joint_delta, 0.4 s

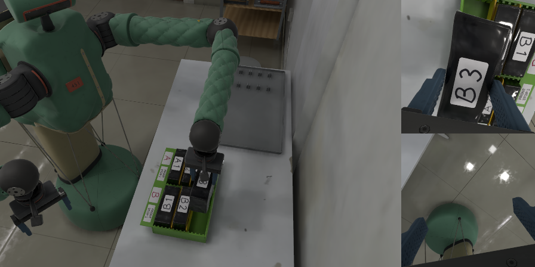R joints 107 92 -90 132 101 -103 60, 484 -499 234, 0 0 -100, -32 -95 0, 110. L joints 102 12 -95 85 102 -88 -2, 793 -145 214, 0 0 -100, -96 -28 0, 57. Torso joints 524. Camera 1077 -667 1104, -33 58 -75, 86 50 1

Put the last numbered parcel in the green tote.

R500500500501500500501500 L491465490465495512527490
